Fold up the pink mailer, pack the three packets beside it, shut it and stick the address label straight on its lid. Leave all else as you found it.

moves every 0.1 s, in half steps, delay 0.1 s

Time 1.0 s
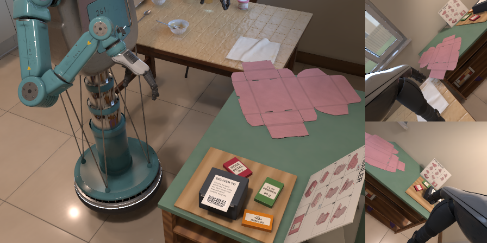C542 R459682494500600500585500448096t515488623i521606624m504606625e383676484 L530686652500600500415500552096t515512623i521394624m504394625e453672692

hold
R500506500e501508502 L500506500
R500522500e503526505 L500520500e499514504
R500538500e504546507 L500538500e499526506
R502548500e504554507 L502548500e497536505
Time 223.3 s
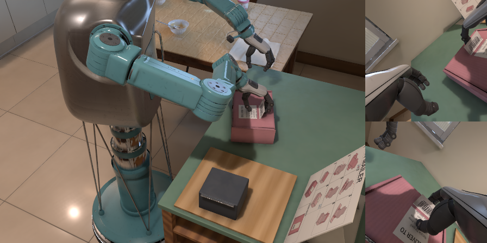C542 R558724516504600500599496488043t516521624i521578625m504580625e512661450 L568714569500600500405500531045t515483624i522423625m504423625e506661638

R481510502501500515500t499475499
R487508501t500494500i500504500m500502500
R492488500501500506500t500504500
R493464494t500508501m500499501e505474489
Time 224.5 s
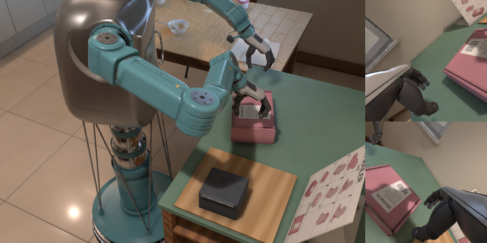C542 R547705486494600500600506499062t515508624i521586625m504585625e499645418 L568714569500600500405500532045t515483624i522423625m504423625e506661638

R485478451
hold
hold
R502500500
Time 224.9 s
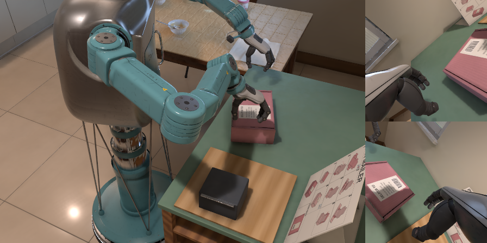C542 R545702480493600500600507502062t515508624i521586625m504585625e493643412 L568714569500600500405500531045t515483624i522423625m504423625e506661638

R500500498
hold
hold
hold
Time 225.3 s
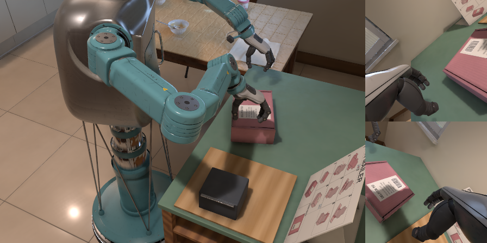C542 R545702480493600500600507501062t515508624i521586625m504585625e494643412 L568714569500600500405500532045t515483624i522423625m504423625e506661638

hold
hold
hold
hold
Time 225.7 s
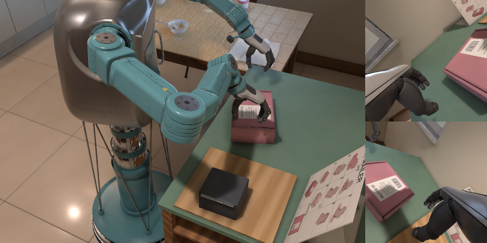C542 R545702480493600500600507501062t515508624i521586625m504585625e494643412 L568714569500600500405500532045t515483624i522423625m504423625e506661638

hold
hold
hold
hold
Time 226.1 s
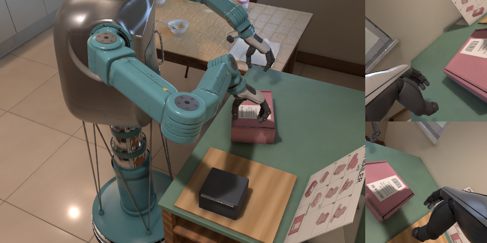C542 R545702480493600500600507501062t515508624i521586625m504585625e494643412 L568714569500600500405500532045t515483624i522423625m504423625e506661638

done
